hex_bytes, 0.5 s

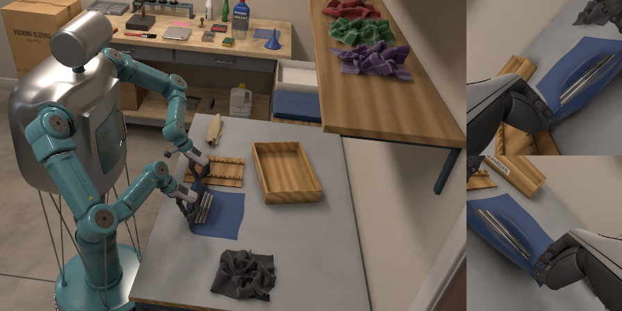R -99 1086 1101, 1 100 0, 100 -1 -6, 0, tips 16 38 123, 22 53 125, 4 53 124. L -70 1084 1303, 1 100 0, -98 1 19, 0, tips 13 -34 125, 17 -48 124, 4 -50 125. Base. Camera 1960, 4 59 80, 100 -6 0

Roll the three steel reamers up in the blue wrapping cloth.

7EA8D2753800800800FFF8008008008008008008008008007F2747750800800800FFF800800800800800800800800800800800800
